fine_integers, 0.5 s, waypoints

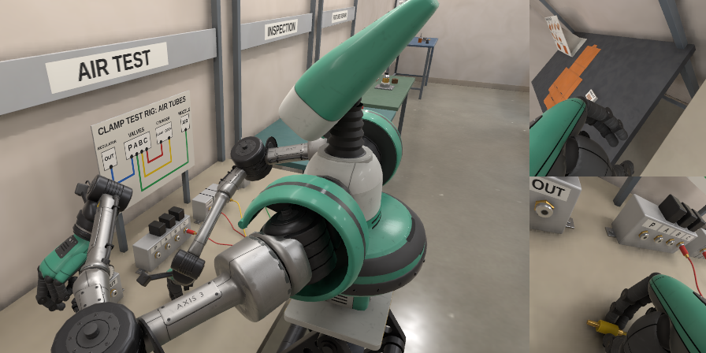R 416 32 15, 1 0 -100, 75 -66 0, 11, tips 15 31 124, 24 57 125, 6 57 125, -10 40 66, -21 39 59. L 440 314 254, 0 0 -100, -40 -92 0, 24, tips 15 -27 124, 24 -66 125, 6 -66 125, -10 -41 66, -21 -39 60. Base. Camera -136 691 798, 37 -82 -44, -91 -41 1
41560,3180,1464,28611,12933,112,1060,1515,3132,12418,2371,5651,12526,614,5733,12524,-995,4048,6589,-2147,3929,5926,44039,31388,25361,30726,-6348,8,2413,1506,-2711,12424,2366,-6632,12531,647,-6617,12544,-963,-4052,6627,-2137,-3934,5982,0,0,0

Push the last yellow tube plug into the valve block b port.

41482,2960,2811,28663,12810,82,0,1603,4456,12080,2278,5007,12326,630,5266,12287,-991,4046,6046,-2068,3992,5441,44046,31410,25357,30724,-6346,8,2445,1519,-2628,12457,2374,-6650,12539,643,-6585,12520,-969,-4071,6558,-2105,-3947,6009,-10,2,-3
